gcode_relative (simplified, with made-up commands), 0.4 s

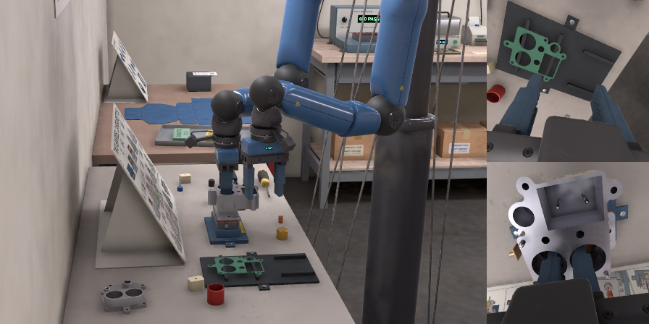R 417 5 105, 0 0 -100, 30 95 0, 15. L 419 216 178, 0 0 -100, -100 9 0, 60. Base. Camera 1160 1648 746, -41 -86 -30, -90 43 2

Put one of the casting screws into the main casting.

T1 G91 G1 X0.0 Y-0.3 Z6.0 A0.0 B0.0 C0.0 S29.1
